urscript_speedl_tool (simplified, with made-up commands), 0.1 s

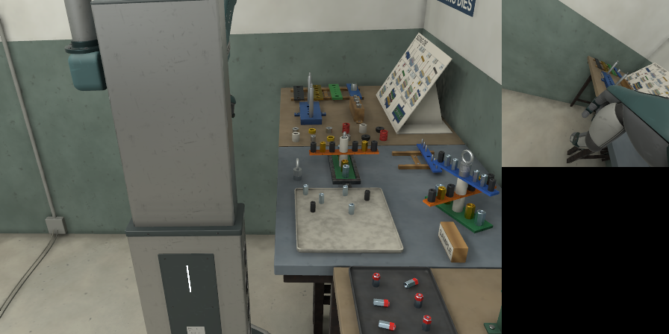R -115 543 1353, -16 98 10, 51 -1 86, 21, tips 15 21 124, 15 72 126, 6 44 74. Base. Camera 662, -2 46 89, 100 4 0

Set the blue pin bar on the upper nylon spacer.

speedl(in_tool([-0.164, 0.113, -0.027, -0.11, 0.05, 0.70]), a=5)
rq_move(198)
set_thumb([0.000, 0.000, 0.000])
set_index([0.000, 0.000, 0.000])
set_middle([0.000, 0.000, 0.000])
set_base([0.000, 0.000, 0.00])
